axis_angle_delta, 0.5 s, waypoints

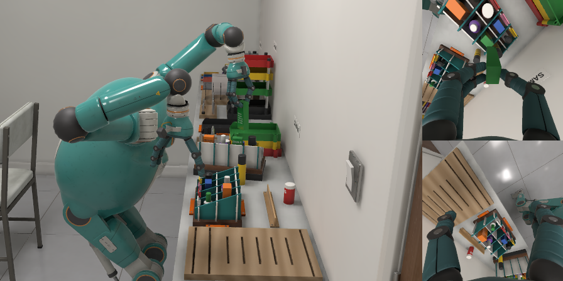R 226 -486 215, 0 0 -100, -87 49 0, 126, tips 0 -75 145, 12 74 146, -12 74 146. L 425 15 267, 18 -7 -98, 81 57 10, 20, tips 0 19 145, 12 -17 147, -12 -18 146. Base. Camera 314 -1814 754, 0 94 -33, 100 1 2

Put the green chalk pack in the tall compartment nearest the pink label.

right position: 0.0 0.0 0.0; rotation: 0.93 -0.37 0.00 0.1; thumb: 0.0 0.0 0.0; index: 0.0 0.0 0.0; middle: 0.0 0.0 0.0
left position: -4.5 -18.8 -0.7; rotation: -0.01 0.01 -1.00 24.1; gripper: 0.5; thumb: 0.0 -0.9 -0.3; index: 0.0 0.9 -0.2; middle: 0.0 0.8 -0.3
base: 0.0 0.0 0.0
